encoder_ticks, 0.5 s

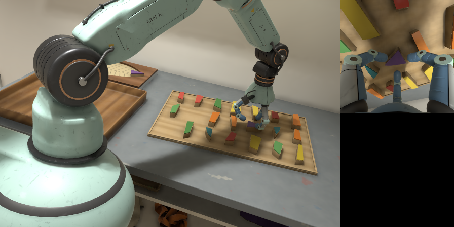R joints 36 50 78 6 46 -76, 464 -362 37, 0 0 -100, 81 58 0, 47, tips 0 -32 133, 27 16 133, -27 16 133. Torso joints 278. Base. Camera -524 -368 600, 82 25 -51, 35 -93 10
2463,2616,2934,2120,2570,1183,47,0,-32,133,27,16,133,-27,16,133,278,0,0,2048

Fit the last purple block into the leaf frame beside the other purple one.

2461,2632,2931,2121,2557,1188,29,0,-21,132,20,12,132,-20,11,133,278,0,0,2048
